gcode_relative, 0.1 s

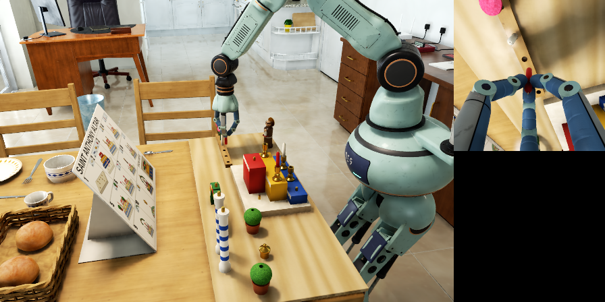R 438 -259 103, 1 0 -100, -62 78 0, 5, tips 0 -12 146, 9 5 146, -8 4 147. Base. Camera 636 922 663, -15 -87 -47, -98 18 -2

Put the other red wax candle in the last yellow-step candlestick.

G91 G1 X-8.6 Y17.3 Z13.1 A-0.2 B-0.2 C-1.1 S0.0
